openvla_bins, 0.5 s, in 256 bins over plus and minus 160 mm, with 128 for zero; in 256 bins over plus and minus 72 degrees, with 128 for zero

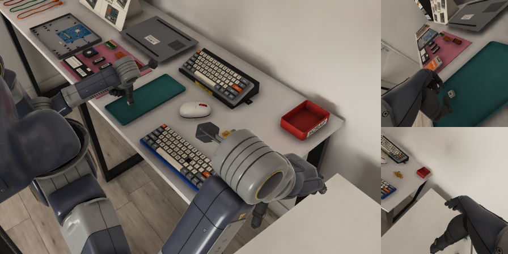R 152 126 644, 5 70 71, 74 -50 45, 96, tips 15 -12 123, 21 106 124, 4 106 125, -13 107 122, -28 104 102. L -231 -102 1371, 5 70 71, 54 58 -61, 11, tips 17 -29 106, 18 -65 108, 6 -44 74, -10 -40 66, -21 -39 59. Base. Camera 920, -5 -70 -71

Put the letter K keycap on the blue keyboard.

128 128 128 128 128 128 255 128 128 128 128 128 128 128 128 128 128 128 128 128 128 128 133 135 140 128 128 128 31 128 128 128 128 128 128 128 128 128 128 128 128 128 128 128 128 128 128
